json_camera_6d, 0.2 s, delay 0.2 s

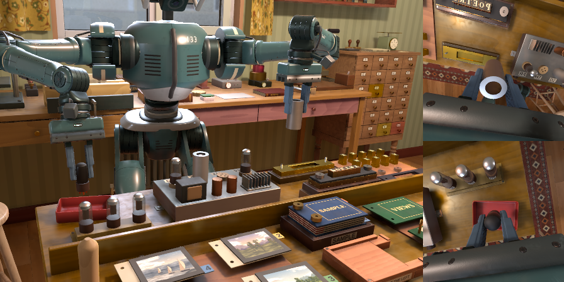R -288 73 889, 11 99 -1, -89 10 -44, 25. L 225 -87 1073, -4 96 29, -90 9 -43, 39. Camera 1142, 4 -96 -29
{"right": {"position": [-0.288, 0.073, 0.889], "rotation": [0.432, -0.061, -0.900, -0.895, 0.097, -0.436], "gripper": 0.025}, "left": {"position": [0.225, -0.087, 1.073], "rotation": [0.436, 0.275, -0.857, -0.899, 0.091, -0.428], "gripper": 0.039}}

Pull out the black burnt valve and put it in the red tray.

{"right": {"position": [-0.288, 0.090, 0.894], "rotation": [0.431, -0.064, -0.900, -0.895, 0.096, -0.436], "gripper": 0.017}, "left": {"position": [0.225, -0.087, 1.074], "rotation": [0.435, 0.275, -0.857, -0.899, 0.091, -0.428], "gripper": 0.031}}
